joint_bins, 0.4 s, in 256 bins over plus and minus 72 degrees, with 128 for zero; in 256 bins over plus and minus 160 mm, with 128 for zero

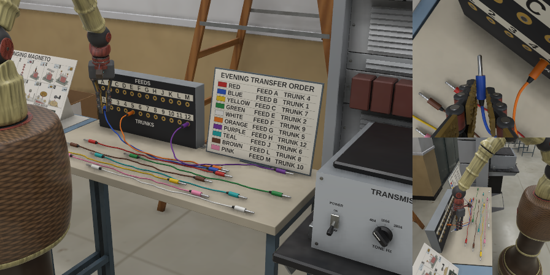R joints -25 37 30 78 7 28 -29, 627 303 139, 8 10 -99, 74 -67 -1, 12. Torso joints 425. Base. Camera -649 -1320 803, 70 61 -36, 66 -76 -1

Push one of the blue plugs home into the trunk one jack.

119 133 124 123 112 131 190 0 128 128 128 128
